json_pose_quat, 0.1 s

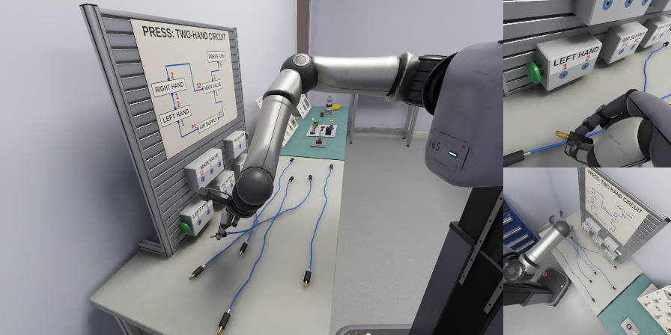R 558 -50 92, 46 21 -87, 7 -98 -20, 1, tips 14 30 104, 14 50 105, 5 38 53, -8 36 47. Base. Camera 437 380 479, 6 -90 -44, -100 -3 -8
{"arm": {"position": [0.558, -0.050, 0.092], "rotation": [0.105, -0.966, -0.009, -0.237], "gripper": 0.001, "thumb": [0.014, 0.030, 0.104], "index": [0.014, 0.050, 0.105], "middle": [0.005, 0.038, 0.053], "ring": [-0.008, 0.036, 0.047]}, "base": [0.000, 0.000, 0.000]}

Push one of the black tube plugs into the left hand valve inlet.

{"arm": {"position": [0.549, -0.085, 0.086], "rotation": [0.103, -0.955, 0.143, -0.238], "gripper": 0.000, "thumb": [0.016, 0.053, 0.094], "index": [0.017, 0.028, 0.095], "ring": [-0.008, 0.036, 0.046]}}
